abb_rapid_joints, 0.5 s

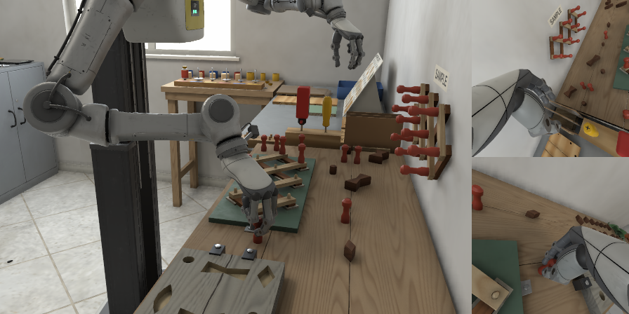R joints -26 31 -11 121 -10 -71 68, 348 -459 866, 0 0 -100, 71 -71 0, 5, tips 17 39 135, 26 59 135, 7 61 136, -11 43 67. L joints 39 72 -47 128 65 -54 19, 562 248 1108, 0 0 -100, -71 71 0, 46, tips 13 -20 134, 26 -82 135, 6 -81 135, -11 -43 71. Torso joints 894. Camera 413 -1218 1275, -14 94 -33, 99 14 0
T_ROB_R: MoveAbsJ [-26.5,31.2,-10.9,121.3,-9.9,-70.9,68.1], vmax, fine, tool0;
T_ROB_R: g_MoveTo 5.1;
T_ROB_R: Set_thumb [16.5,38.6,134.6];
T_ROB_R: Set_index [26.0,58.7,135.4];
T_ROB_R: Set_middle [7.1,61.1,135.8];
T_ROB_R: Set_ring [-10.6,43.4,67.2];
T_ROB_L: MoveAbsJ [38.9,72.5,-47.0,128.2,64.5,-53.6,19.1], vmax, fine, tool0;
T_ROB_L: g_MoveTo 45.7;
T_ROB_L: Set_thumb [13.5,-19.6,134.0];
T_ROB_L: Set_index [25.6,-81.7,135.1];
T_ROB_L: Set_middle [6.4,-81.3,135.3];
T_ROB_L: Set_ring [-10.8,-43.5,71.3];
Set_torso [894.1];

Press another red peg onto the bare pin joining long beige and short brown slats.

T_ROB_R: MoveAbsJ [-26.8,30.7,-12.1,128.5,-11.8,-79.1,68.6], vmax, fine, tool0;
T_ROB_R: g_MoveTo 0.0;
T_ROB_R: Set_thumb [16.6,40.7,133.6];
T_ROB_R: Set_index [24.9,57.8,135.4];
T_ROB_R: Set_middle [7.2,59.2,134.8];
T_ROB_R: Set_ring [-10.6,44.4,67.6];
T_ROB_L: MoveAbsJ [38.8,72.5,-47.0,128.2,64.5,-53.6,19.1], vmax, fine, tool0;
T_ROB_L: g_MoveTo 45.5;
T_ROB_L: Set_thumb [13.4,-19.8,134.0];
T_ROB_L: Set_index [25.6,-81.9,135.2];
T_ROB_L: Set_middle [6.4,-81.1,135.2];
T_ROB_L: Set_ring [-10.8,-43.5,70.6];
